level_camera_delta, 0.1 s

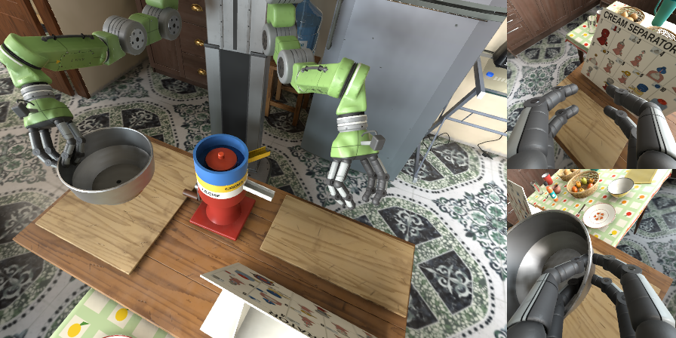R -415 538 457, 33 70 -63, -94 23 -25, 0, tips 18 -6 146, 18 6 145, -18 4 146, -18 -9 145. L 256 507 356, 16 71 -68, -97 0 -24, 40, tips 18 28 147, 18 -28 147, -18 -28 147, -18 28 147. Base. Camera 807, 4 76 65, 100 -5 0

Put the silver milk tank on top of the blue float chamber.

R530453511501493498500t500525485i500470480m500468478r500531481 L500500500500500500499t500500500i500500500m500500500r500500501 B500500500
